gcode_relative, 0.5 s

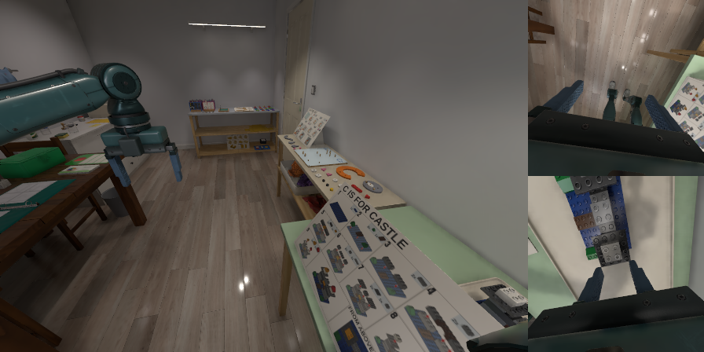R 68 -634 138, 1 -1 -100, -5 -100 1, 46. L 534 184 345, 0 0 -100, 0 -100 0, 110. Base. Camera 119 -17 570, 85 -16 -51, -19 -98 0

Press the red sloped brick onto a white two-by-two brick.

M100 (base) -105.4 -0.2 0.2
